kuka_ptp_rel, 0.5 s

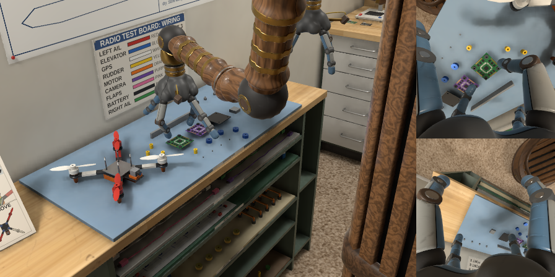R joints 71 46 -89 105 47 -101 -60, 602 -354 1061, 0 0 -100, 0 100 0, 195, tips 0 -110 179, 109 0 179, 0 109 179, -109 0 179. L joints -38 19 37 84 -12 -99 -72, 656 137 938, 0 0 -100, -31 95 0, 80, tips 0 50 179, 144 0 159, 0 -50 179, -143 0 160. Torso joints 631. Base. Camera -449 736 1598, 73 -47 -49, -55 -83 -3

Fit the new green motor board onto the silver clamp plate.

L: PTP_REL {A1 0.29, A2 -0.07, A3 0.02, A4 -0.41, A5 0.05, A6 0.46, A7 -0.22}
L: GRIP(80.1)
